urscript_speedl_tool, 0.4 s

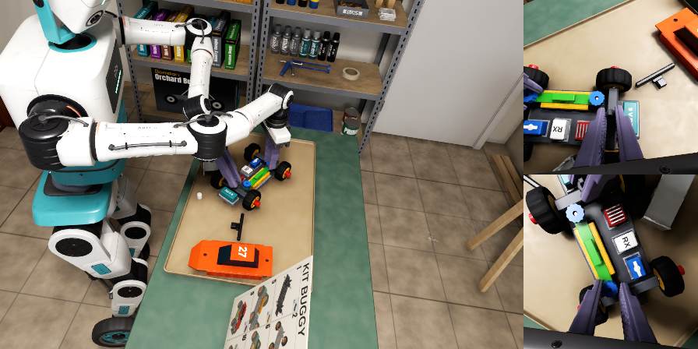R 105 831 860, 0 100 0, -36 0 93, 27. L -6 828 761, 45 87 -22, -45 0 -89, 15. Base. Camera 901, 7 72 69, 100 -9 0

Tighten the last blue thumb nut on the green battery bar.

speedl(in_tool([0.000, 0.001, 0.001, 0.01, 0.01, -0.11]), a=5) # right
rq_move(215) # right
speedl(in_tool([0.000, 0.000, 0.000, 0.00, 0.00, 0.00]), a=5) # left
rq_move(255) # left
set_base([0.000, 0.000, 0.000])
